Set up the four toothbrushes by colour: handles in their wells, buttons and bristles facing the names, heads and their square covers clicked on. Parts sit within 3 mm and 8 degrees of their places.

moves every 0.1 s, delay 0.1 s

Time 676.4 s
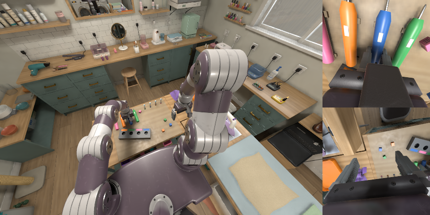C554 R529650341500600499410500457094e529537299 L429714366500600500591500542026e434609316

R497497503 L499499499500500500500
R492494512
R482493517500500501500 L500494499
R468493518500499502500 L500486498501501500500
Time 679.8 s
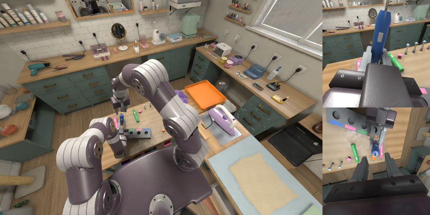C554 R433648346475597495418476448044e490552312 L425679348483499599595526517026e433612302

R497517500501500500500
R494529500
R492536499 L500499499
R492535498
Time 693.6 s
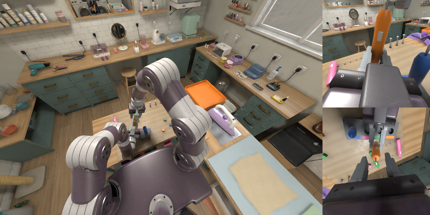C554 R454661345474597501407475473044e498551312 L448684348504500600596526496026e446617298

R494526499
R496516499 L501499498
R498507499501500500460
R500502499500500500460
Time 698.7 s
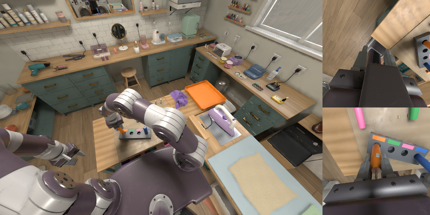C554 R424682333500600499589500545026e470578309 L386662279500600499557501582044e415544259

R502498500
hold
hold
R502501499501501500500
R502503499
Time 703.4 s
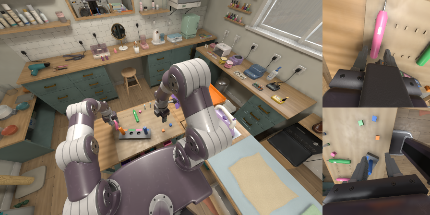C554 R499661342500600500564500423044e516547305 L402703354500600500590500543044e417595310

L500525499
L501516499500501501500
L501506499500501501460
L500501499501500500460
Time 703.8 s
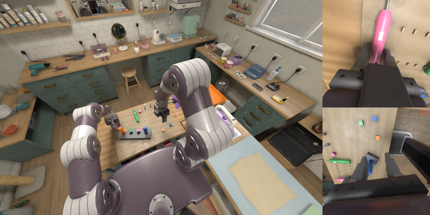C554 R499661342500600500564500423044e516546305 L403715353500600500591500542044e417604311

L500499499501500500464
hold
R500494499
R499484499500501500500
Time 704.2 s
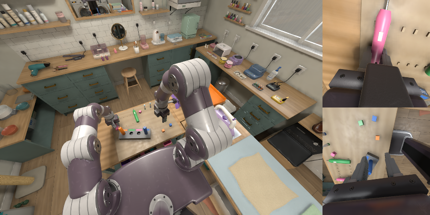C554 R499661342500600500564500423044e516547305 L402715353500600500591500542026e417604311

R496476500499507500500 L500495499
R490473504497515502500 L500486499
R484477508496524503500 L501476501505501502500
R479484511495531504500 L503467502513501504500
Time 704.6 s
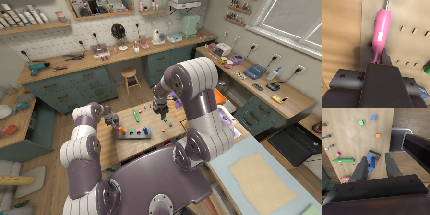C554 R497652343499600498555499417044e518543301 L402713353500600501591500542026e417601311

R476489512494535504500 L504463502522501507500
R475491512493537505500 L502463501530501511500
R474491512494537505500 L504464501534502512500
R474490513494536505500 L510463503534504512500
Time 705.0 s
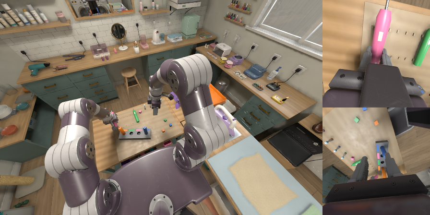C554 R487647348491599492507492401044e515544305 L403698354489594532592497540026e421583304

R474490514494536505500 L522465506532509512500
R475491515494537505500e498502506 L539469510528515514500e521502501
R475491515495537505500 L553472512524519514500
R475490515495536505500 L560475511523521514500
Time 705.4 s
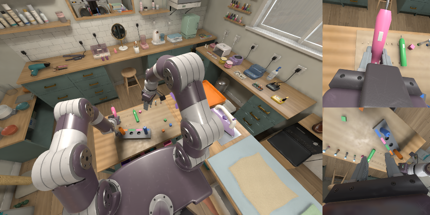C554 R475643355480598491454483413044e513545310 L413683357481566573597499526026e428577300

R475490515494536505500 L562475508523521514500
R475490515494536505500 L563475503523521514500
R479491512496531504500 L555479501520518511500
R485494509497523503500 L541484499515513507500
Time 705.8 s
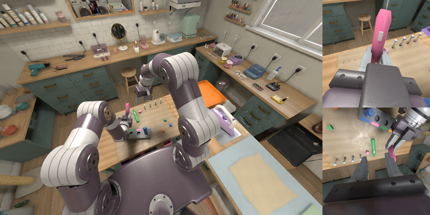C554 R464639361470595496417472452044e510547312 L439672360496535593599517498026e441583301

R490496505498514503500 L525490499510508504500
L510496500
R499499499501501500500 L502499500
hold
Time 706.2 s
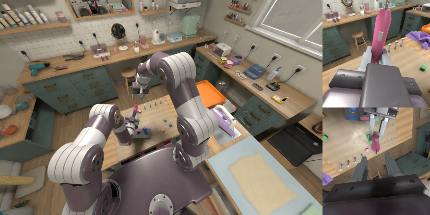C554 R459637364467594500409468474044e508547313 L451668360506521598596525489026e447587302

R500499499500500500500
hold
hold
hold
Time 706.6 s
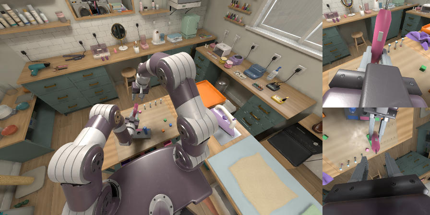C554 R459637365467594501409468474044e508547313 L451668360506521598596525488026e447587302

R498506497
R495515495
R492526493501500499500
R490534492
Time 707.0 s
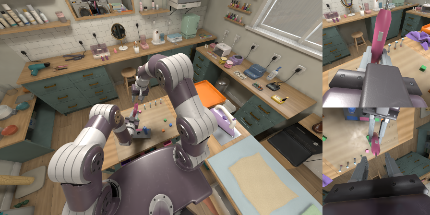C554 R457642364467595501409469474044e507548314 L451668360506521598596525488026e447587302

R490533492
R492526493
R495516495
R498508497500501500460
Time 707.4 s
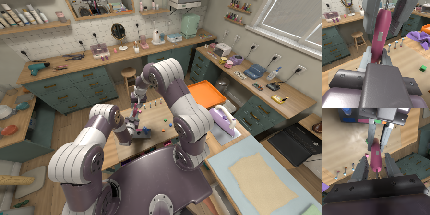C554 R454656361468595501408470474044e502554317 L451668360506521598596525488026e447587301

R500502498500501500460
R500499498500500500464
hold
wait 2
L501499499500500501518
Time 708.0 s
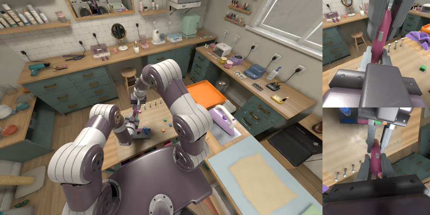C554 R453657360468595501408470474027e501555318 L451668360507521598596525488026e447587302

hold
hold
hold
R500498500
R501494503501497500500
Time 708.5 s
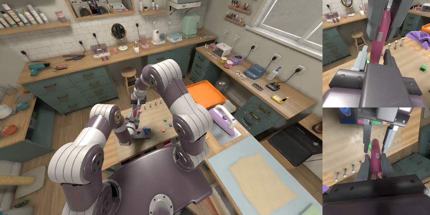C554 R453657360468595501408470474027e501555318 L451668360506521598596526488044e447587302

R501491505502493500500 L499499497
R501494503503483500500 L496497490500499499500
R500498498504473499500 L490495482499497499500
R499503493506467499500 L473495478496493499500
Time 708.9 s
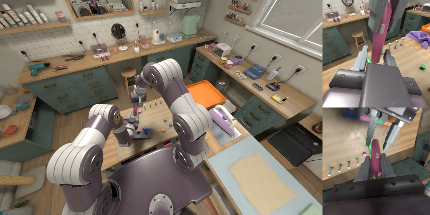C554 R454655362469595498415471456027e502555319 L450667357505521598596525489044e447587301

R499507490507464499500 L455497477493488497500
R499508489507463499500 L442498478490484496500
R499508489506463499500 L435499478489481495500
R500509489506463499500 L435498475489480494500
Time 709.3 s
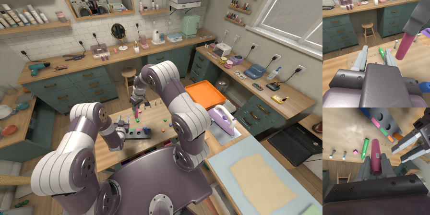C554 R453658359473596491451478416027e500557320 L429666348488533594598520505044e438580297

R501509490507463499500 L437498471489479493500
R501508490507463499500 L439499465489478492500
R501508490506462499500 L442499461489478492500
R501508490506462499500 L445498457490478491500
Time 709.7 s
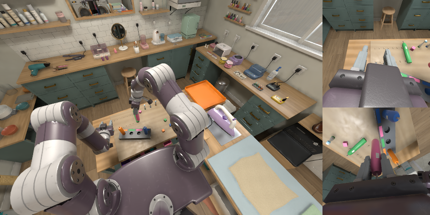C554 R453662355480597487497487401027e497560320 L406666336469548582595513529044e424569289

R501508490505463500500 L448498453490478490500
R501508490503463501500 L452498449491477490500
R500508489501462502500 L456498446491476489500
R501508490500462502500 L462498443491476488500
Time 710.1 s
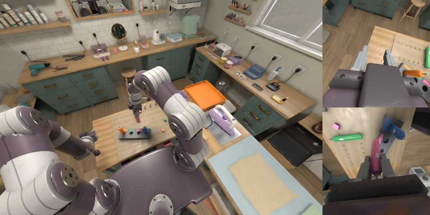C554 R454666350489598484559493419027e494563321 L381666314453566558580505560044e414560276

R501508490500462502500 L472497442489477485500
R501508490500462502500 L490496447485482481500
R502508490500464503500 L508495455482488477500
R502507492500469502500 L518494467483493477500
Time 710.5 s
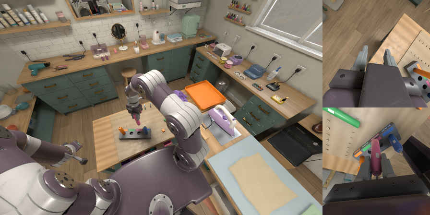C554 R454670347496598479591495458027e491566321 L372665293456583534562500578044e412550263

R502505493500475502500 L522494480485497480500
R501505494500478502500 L522495484486499481500
R502509489500475501500 L520495484487500483500
R502515479500469501500 L518495485489500485500
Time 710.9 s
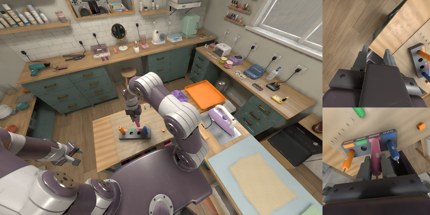C554 R454674343503598478600498504027e488569321 L382663282487599509557500582044e415543259

R502517475500470502500 L514495489492500488500
R502515478500477502500
R502509486500486501500
R503503494500494500500
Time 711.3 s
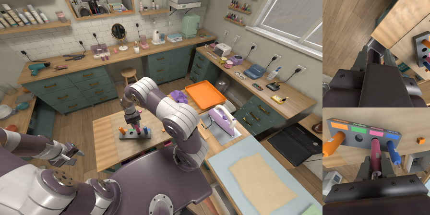C554 R454681334509598481591500542027e484571317 L386661279500600500558500582044e415543259

hold
R501499500
hold
hold
hold
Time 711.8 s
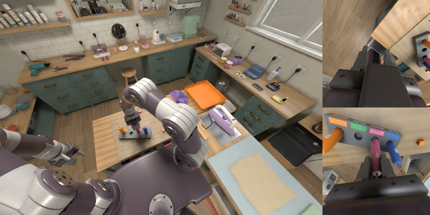C554 R455681333510598481589500545027e483571316 L386661279500600500558500582044e414543259

L502499500
hold
hold
L502499499
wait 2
R501501499500500501500
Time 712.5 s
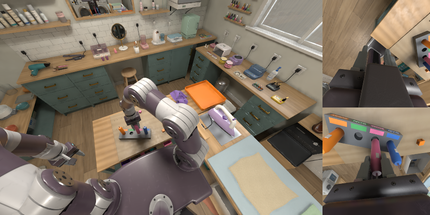C554 R455681333510598481589500545027e483571316 L387661279500600500558500582044e415543259

R501504499
R502507499501500501500
R502510499
R502514499
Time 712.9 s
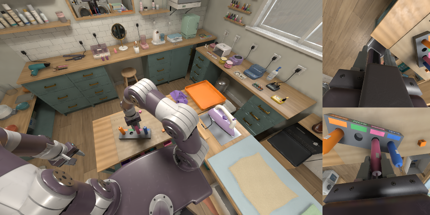C554 R454683333509598482589500545027e483572317 L387661279500600500558500582044e415543259

R501516500
R501515500
R501511500 L502499501
R502505499 L508500509500502500500
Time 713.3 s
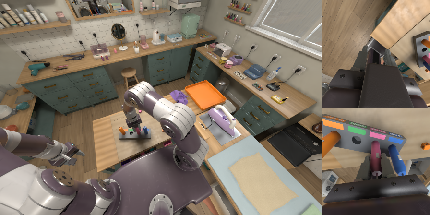C554 R455690333509598482589500545027e481577318 L387661279500600500558500582044e415543259

R502502499500500501517 L515502521500504500500
L523504536500506500500
R502499499 L530505548500507500500
R501487500500500500500 L534506554500508500500
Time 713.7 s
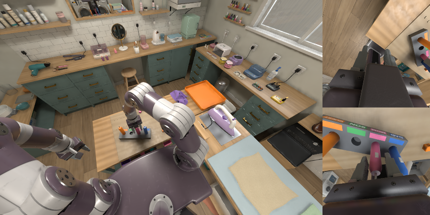C554 R455692334508598482589501545044e481578319 L392663288500600499562501579044e417544265

R502474500500501500500 L536506554501509499500
R505459499501503500500 L537506553501509499500
R510449500501507500500 L536506554501509499500
R522453502502518499500 L536505554502509499500
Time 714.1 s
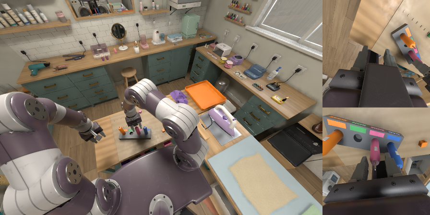C554 R455681333508598483590501543044e484570315 L406666311499600498571502570044e423549279

R534463505504529498500 L536506554502509499500
R543470507505535498500 L535511554501509499500
R547475508505538498500 L533516552501508500500
R548484508505540498500 L531524549501508500500
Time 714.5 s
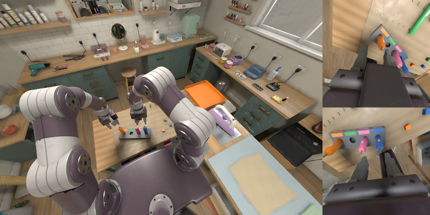C554 R468664336502599487600498506044e499555310 L421669335500600499580501560044e431557293

R547493508506540498500 L530531546501508499500
R547499508506539497500 L529535545502507499500
R545502507505537497500 L527537544502507499500
R536502505505530498500 L526538541501507500500
